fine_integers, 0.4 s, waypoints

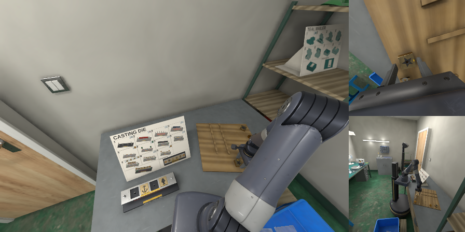R 394 -195 45, 0 0 -100, 99 14 0, 54. Base. Head 9 45. Camera 21 165 765, 70 11 -71, 16 -99 0
39447,-19470,4474,20583,23727,-60,5360,0,0,0,1558,7846

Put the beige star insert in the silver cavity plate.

39436,-19386,2929,20582,23709,-122,5360,-16,-2,5,1568,7845
